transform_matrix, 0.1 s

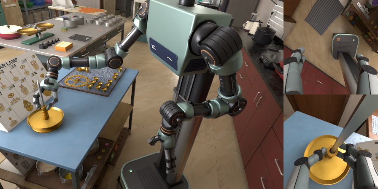R 625 -239 893, 36 60 -71, 93 -33 19, 25, tips 0 -18 146, 12 27 147, -12 20 145. L 204 237 875, 0 0 -100, -1 -100 0, 126, tips 0 75 145, 12 -74 147, -12 -74 147. Base. Camera 571 646 1526, -41 -73 -55, -90 43 10
right matrix: 0.120 0.925 0.360 0.625 0.728 -0.329 0.602 -0.239 0.675 0.190 -0.712 0.893; gripper: 0.025; thumb: 0.000 -0.018 0.146; index: 0.012 0.027 0.147; middle: -0.012 0.020 0.145
left matrix: 1.000 -0.007 0.004 0.204 -0.007 -1.000 0.002 0.237 0.004 -0.002 -1.000 0.875; gripper: 0.126; thumb: 0.000 0.075 0.145; index: 0.012 -0.074 0.147; middle: -0.012 -0.074 0.147
base: 0.000 0.000 0.000

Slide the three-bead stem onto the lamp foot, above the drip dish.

right matrix: 0.120 0.925 0.360 0.618 0.727 -0.328 0.603 -0.257 0.676 0.189 -0.712 0.917; gripper: 0.028; thumb: 0.000 -0.019 0.145; index: 0.012 0.030 0.147; middle: -0.012 0.023 0.145
left matrix: 1.000 -0.007 0.005 0.203 -0.007 -1.000 0.002 0.237 0.005 -0.002 -1.000 0.875
